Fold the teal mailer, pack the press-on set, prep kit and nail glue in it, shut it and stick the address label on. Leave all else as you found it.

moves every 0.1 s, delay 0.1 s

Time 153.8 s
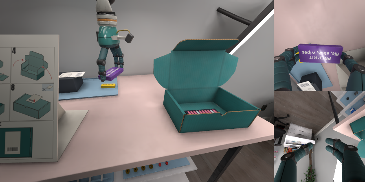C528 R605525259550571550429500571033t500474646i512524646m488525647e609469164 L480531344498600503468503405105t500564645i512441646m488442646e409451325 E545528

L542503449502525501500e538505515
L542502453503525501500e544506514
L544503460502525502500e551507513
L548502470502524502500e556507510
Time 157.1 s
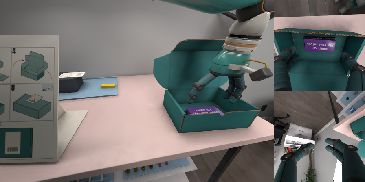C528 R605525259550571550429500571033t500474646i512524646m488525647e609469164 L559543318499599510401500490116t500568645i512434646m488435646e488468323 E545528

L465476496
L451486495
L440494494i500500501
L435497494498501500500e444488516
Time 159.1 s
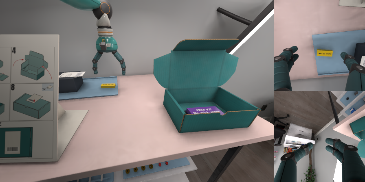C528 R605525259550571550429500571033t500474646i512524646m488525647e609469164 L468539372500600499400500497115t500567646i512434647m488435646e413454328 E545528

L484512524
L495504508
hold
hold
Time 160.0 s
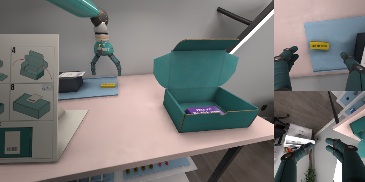C528 R605525259550571550429500571033t500474646i512524646m488525647e609469164 L462543381501600500400501497112t500565646i512436647m488436646e415458329 E545528

L500512499t500500499i500504499m500506500
L500512500t500502500i500501500
L500512500t500501500
L500513499t500497500
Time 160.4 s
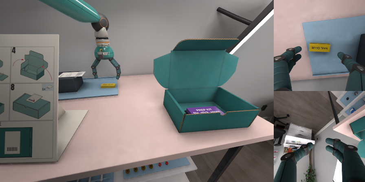C528 R605525259550571550429500571033t500474646i512524646m488525647e609469164 L462548381500600500400500497098t500559645i512445647m488443646e416460330 E545528

L500514499i500503500m500504500
L500516500i500501500m500501500
L500520500t500496500i500503500m500503500
L500517500t500499500i500499500m500499500
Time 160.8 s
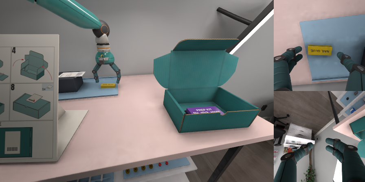C528 R605525259550571550429500571033t500474646i512524646m488525647e609469164 L462555380501600500400501497093t500557645i512446647m488446646e417463331 E545528

hold
Lt500501500
Lt500501500
L500500500
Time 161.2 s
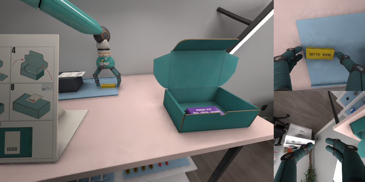C528 R605525259550571550429500571033t500474646i512524646m488525647e609469164 L462559380501600500400501497093t500556645i512445647m488446646e418465331 E545528

L500501500t500495500i500505500m500506500
hold
L499502500t500495500m500506500
Li500505500m500506500
L499502500i500505500m500506500
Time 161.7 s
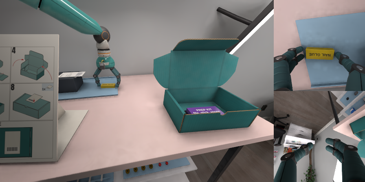C528 R605525259550571550429500571033t500474646i512524646m488525647e609469164 L462559380501600500400501497084t500551645i512449647m488451646e418465331 E545528

Lt500498500i500505500m500505500
L499502500t500497500i500505500m500505500
Lt500496500i500505500m500505500
L499502500t500496500i500505500m500505500
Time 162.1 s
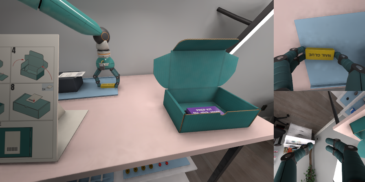C528 R605525259550571550429500571033t500474646i512524646m488525647e609469164 L462560380501600500400501497077t500549645i512454647m488457646e418465331 E545528

L499502500500500501500t500501500m500501500
Li500505500
hold
Li500505500
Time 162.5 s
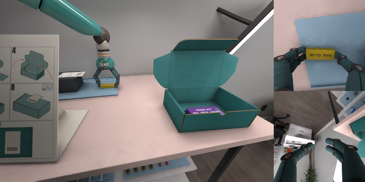C528 R605525259550571550429500571033t500474646i512524646m488525647e609469164 L462560380501600500400501497075t500549645i512455646m488458646e418465332 E545528

hold
Li500505500
hold
Lt500495500i500503500m500503500
Lt500490500i500507500m500506500
Lt500486500i500510500m500509500
L499500500t500489499m500510499
Lt500489499i500510500m500513499
hold
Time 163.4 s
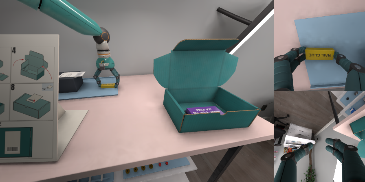C528 R605525259550571550429500571033t500474646i512524646m488525647e609469164 L462560380501600500400501497070t500545646i512457646m488458647e418465331 E545528

hold
L499486500
L499472500
L501461500
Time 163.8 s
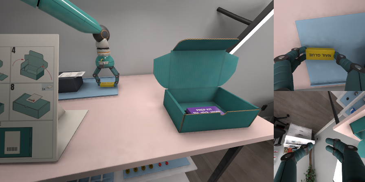C528 R605525259550571550429500571033t500474646i512524646m488525647e609469164 L462556380500600500400500497069t500545645i512459647m488459647e417464331 E545528

L503459495
L512462482e491479493
L523469468500499500500
L531476455
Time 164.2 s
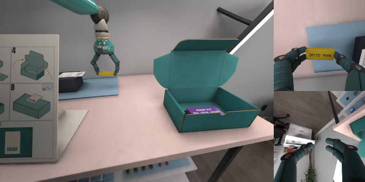C528 R605525259550571550429500571033t500474646i512524646m488525647e609469164 L465540375500600501400500497069t500546645i512459647m488460647e413456328 E545528

L535481448500499500500
L537486444501499500500
L537490443501499500500
L537495442502499499500e517497506
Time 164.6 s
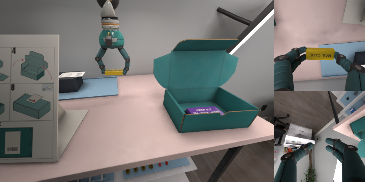C528 R605525259550571550429500571033t500474646i512524646m488525647e609469164 L480532352499600502400500496069t500546645i512459647m488460647e412452327 E545528

L536499442502499500500e523499509
L536502444503498500500e532502511
L538503449503498500500e541506513
L542502458503499500500e549506512
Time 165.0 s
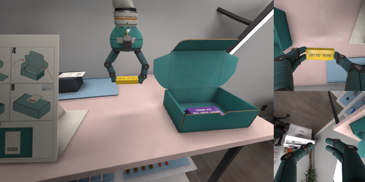C528 R605525259550571550429500571033t500474646i512524646m488525647e609469164 L495532328499600507400500494069t500546645i512459647m488460647e422452331 E545528

L545505467502499500500e555508509
L550502479502499499500e555506504
L552503488501499500500e556508501
L555504497501499500500e555509497
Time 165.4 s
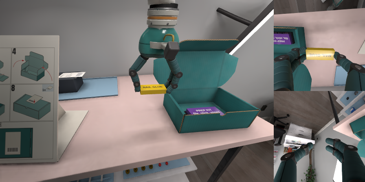C528 R605525259550571550429500571033t500474646i512524646m488525647e609469164 L515533315499599510400500493069t500546645i512459647m488460647e445455334 E545528

L558503504502499499500e554508492
L560501507502499499500
L558504506
L555506506501500500500
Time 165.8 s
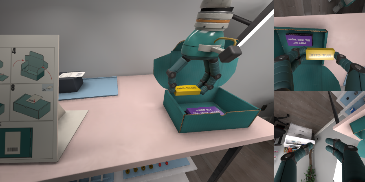C528 R605525259550571550429500571033t500474646i512524646m488525647e609469164 L540534316498599512400499491069t500546645i512459647m488460647e469458331 E545528

L549509506501500499500
L535518505499500499500
L520528504497500499500
L508534503495500499500
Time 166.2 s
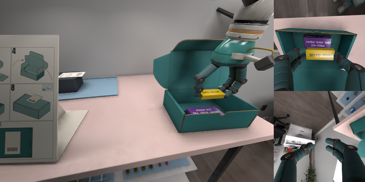C528 R605525259550571550429500571033t500474646i512524646m488525647e609469164 L559540318498599510400499490069t500546645i512459647m488460647e486465324 E545528

L502534502495500498500e501519499
L500528501496500499500
L499520501
L500510501
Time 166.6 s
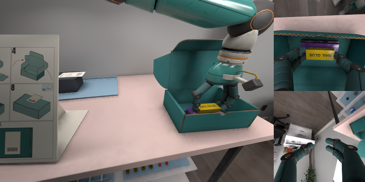C528 R605525259550571550429500571033t500474646i512524646m488525647e609469164 L560553318499600503400500490069t500546645i512459647m488460647e489473322 E545528

L499504500
L499504500500500500500
hold
Lt500491500i500505500m500508499
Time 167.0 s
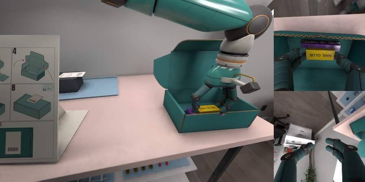C528 R605525259550571550429500571033t500474646i512524646m488525647e609469164 L560554319501600503400501490069t500546645i512459646m488460647e488475322 E545528

L499502500t500497500i500502500m500503500
L499500500t500501500i500499500m500499500
L499499500t500502500i500498500m500498500
L499498500t500503500i500496500m500497500
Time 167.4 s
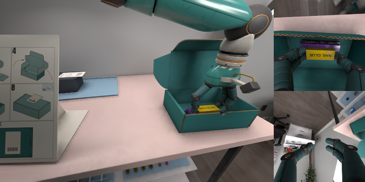C528 R605525259550571550429500571033t500474646i512524646m488525647e609469164 L560554318500600503400501490072t500548645i512459646m488459647e488475323 E545528

L500494500501500501500t500503500i500495500m500496500
L500487500502500501500t500504500i500494500m500493500
L500474500505500501500t500501500
L498463500507502500500t500499500
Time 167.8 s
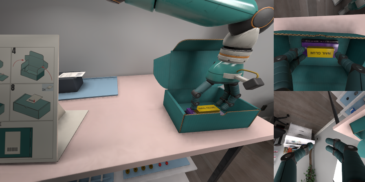C528 R605525259550571550429500571033t500474646i512524646m488525647e609469164 L560550318499600505400500490081t500552645i512453646m488453647e488473323 E545528

L491462499508508499500
L482469500508515499500
L472478500509524499500e470476514
L465485501509531499500e461478516
